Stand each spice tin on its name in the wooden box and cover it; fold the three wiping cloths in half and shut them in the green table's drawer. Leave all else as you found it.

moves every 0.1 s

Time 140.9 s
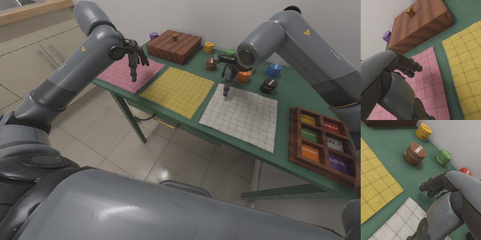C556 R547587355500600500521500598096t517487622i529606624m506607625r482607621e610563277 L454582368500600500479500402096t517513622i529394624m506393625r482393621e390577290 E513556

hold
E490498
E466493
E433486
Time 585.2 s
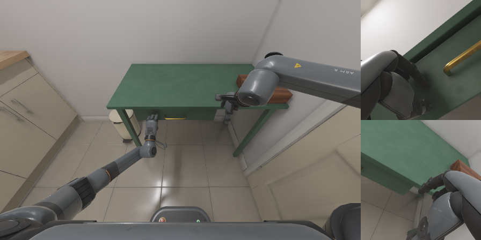C549 R549598345500600500517500599061t517494624i528599625m506544575r487540567e620539271 L457651384499530595500595470008t517471623i525436624m506456575r487460567e416616268 E500549

L502498511
L502498511
L502498511
L502498511
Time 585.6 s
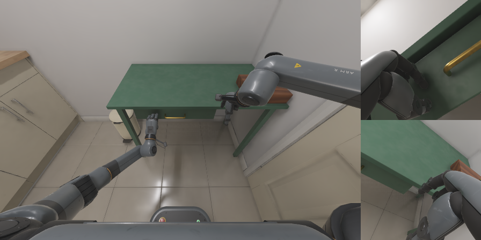C549 R549598345500600500517500599061t517494624i528599625m506544575r487540567e620539271 L457651386499530595500595470008t517471623i525436625m506456575r487460567e417615270 E500549

L502498511i501484503
L502498511
L502497511
L502497511
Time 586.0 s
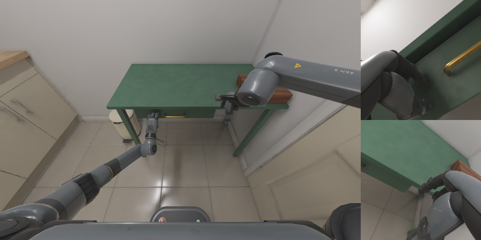C549 R549598345500600500517500599061t517494624i528599625m506544575r487540567e620539271 L457651388499530595500595470007t517471623i525437626m506456575r487460567e418615272 E500549

L502498511
L502498511
L503498511
L503498511
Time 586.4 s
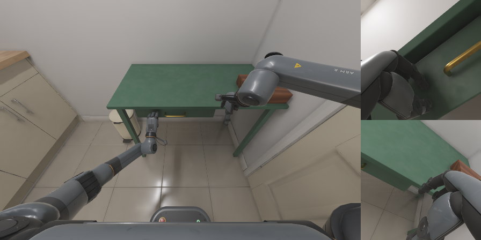C549 R549598345500600500517500599061t517494624i528599625m506544575r487540567e620539272 L457651389499530595500595470007t517471623i525437626m506456575r487460567e419615273 E500549

L502498513
L501502502
L500503501i502482502
hold
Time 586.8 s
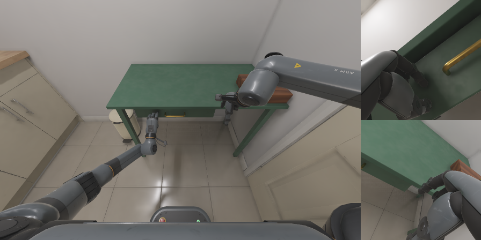C549 R549598345500600500517500599061t517494624i528599625m506544575r487540567e620539271 L456652388499530595500595470010t517471623i525432627m506456575r487460567e419615272 E500549

Li501490500
Li501491500
L500498504i501492500
R499500501 Li501493501
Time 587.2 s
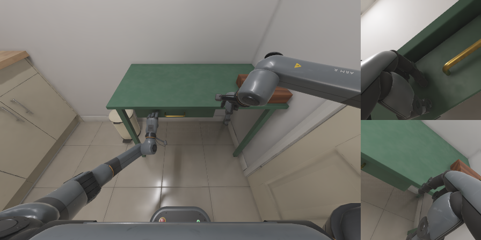C549 R549598345500600500517500599061t517494624i528599625m506544575r487540567e620539271 L456652388499530595500595470010t517471623i525432625m506456575r487460567e419615272 E500549

L500498500i500494501
L500498494i500495501
L499499488i500498501
R500500500 L499500485i499506499
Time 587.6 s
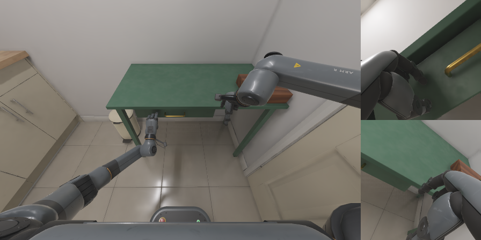C549 R549598345500600500517500599061t517494624i528599625m506544575r487540567e620539271 L456651384499531595500595469012t517471623i526427626m506456575r487460567e417615270 E500549

L500500489i499509499
Li499508499
hold
hold
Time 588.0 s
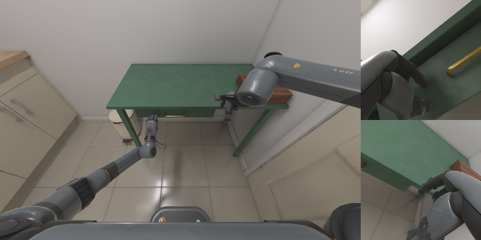C549 R549598345500600500517500599061t517494624i528599625m506544575r487540567e620539271 L456652383499531595500595469008t517471623i525436625m506456575r487460567e415616268 E500549

L500499499t500501500i500500499
L499498496499500500500t500507500i501494499
L498497491498500500500t500512501i501488500
L497495485498500500500t500517500i501483500
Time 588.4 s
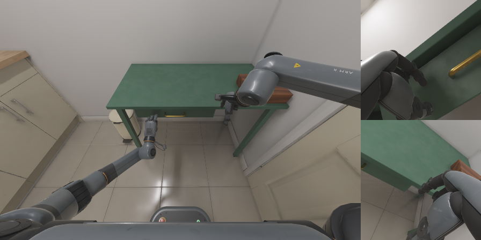C549 R549598345500600500517500599061t517494624i528599625m506544575r487540567e620539271 L456650380499532595500595468020t517479624i526428625m506456575r487460567e413616265 E500549

R501500499 L496494481498500500500t500518500i502482500
L495493477497500500500t500519500i502482500
L494491474497500500500t500519500i502482500
L494491472497500500500t500514500i501487500
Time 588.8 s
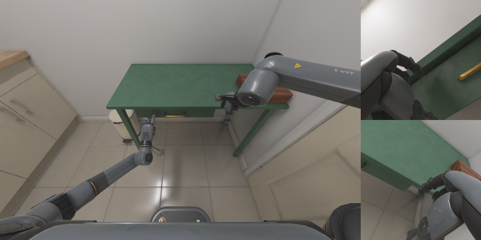C549 R549598344500600500517500599061t517494624i528599625m506544575r487540567e620539271 L454647369499537593500593463054t517502624i528405625m506456575r487460567e406615256 E500549

L494491472497499499500
L494491472497499499500
L494491473497500500500
L494491473496500500500
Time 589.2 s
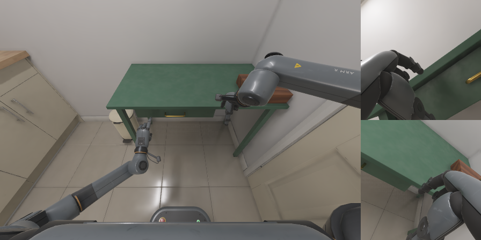C549 R549598344500600500517500599061t517494624i528599625m506544575r487540567e620539271 L452643357499542591501591458061t516507624i528401625m506456575r487460567e399612244 E500549

L494491473496500500500
L494492475497500500500
L495493479498500500500
L497494484
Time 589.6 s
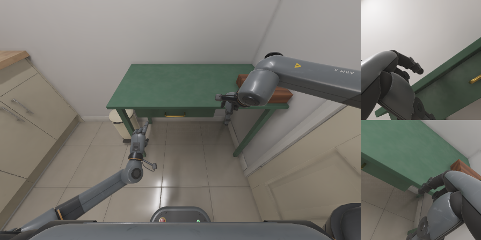C549 R549598344500600500517500599061t517494624i528599625m506544575r487540567e620539271 L450640346499546589500589454061t516507624i528401625m506456575r487460567e393608235 E500549

L498496490499500500500
L499498495
hold
hold
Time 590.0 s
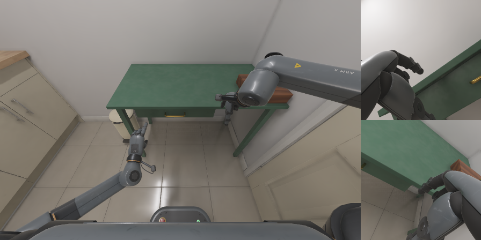C549 R549598344500600500517500599061t517494624i528599625m506544575r487540567e620539271 L450639344499547588501588453061t516507624i528401625m506456575r487460567e392607233 E500549

hold
hold
hold
hold
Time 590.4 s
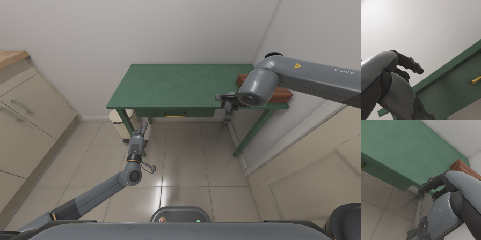C549 R549598344500600500517500599061t517494624i528599625m506544575r487540567e620539271 L450639344499547588501588453061t516507624i528401625m506456575r487460567e392607233 E500549

hold
hold
hold
hold
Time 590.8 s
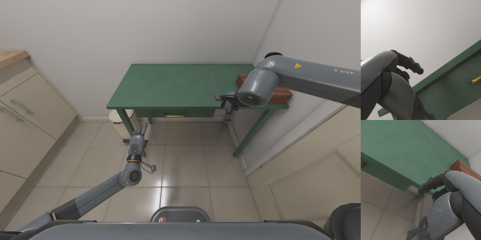C549 R549598344500600500517500599061t517494624i528599625m506544575r487540567e620539271 L450639344499547588501588453061t516507624i528401625m506456575r487460567e392607233 E500549

done
